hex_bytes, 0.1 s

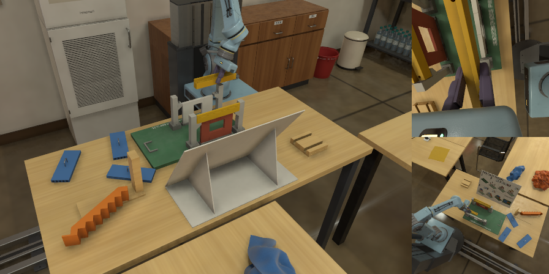R 49 610 1209, -37 90 -23, -52 1 86, 22. Base. Camera 809, 1 60 80, 100 -2 0

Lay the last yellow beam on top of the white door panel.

8EB8298567FB7FE80CD67800800800
